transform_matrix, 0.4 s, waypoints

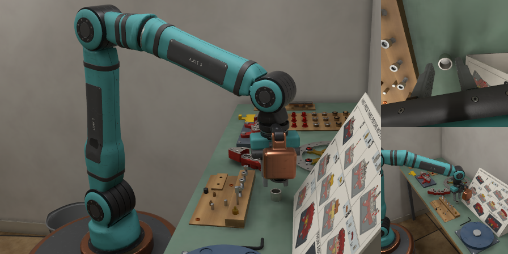R 608 -285 48, 0 0 -100, 100 4 0, 37. Camera 550 -1178 505, -15 94 -32, 99 12 -9
matrix: -0.044 0.999 0.001 0.608 0.999 0.044 0.003 -0.285 0.003 0.001 -1.000 0.048; gripper: 0.037

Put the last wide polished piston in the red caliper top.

matrix: -0.045 0.999 0.001 0.608 0.999 0.045 0.001 -0.284 0.001 0.002 -1.000 0.029
